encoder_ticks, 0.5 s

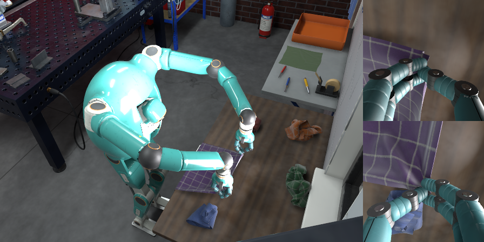R joints 94 42 -100 70 104 -66 33, 554 -166 860, 0 0 -100, 98 18 0, 0, tips 0 -3 142, 12 5 146, -12 4 145. L joints 91 32 -92 60 -80 72 45, 567 108 860, 0 0 -100, 100 0 0, 0, tips 0 1 142, 12 -4 144, -12 -4 146. Torso joints 486. Base. Camera 769 -917 2078, -33 63 -70, 90 43 -4
3115,2523,911,2840,3229,1293,2424,0,0,-3,142,12,5,146,-12,4,145,3089,2416,997,2731,1135,2865,2555,0,0,1,142,12,-4,144,-12,-4,146,486,0,0,2048

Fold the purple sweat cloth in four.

3103,2502,916,2796,3230,1291,2402,0,0,14,132,12,-11,138,-12,-10,138,3080,2386,1000,2665,1137,2867,2519,0,0,-14,133,12,9,138,-12,13,137,486,0,0,2048
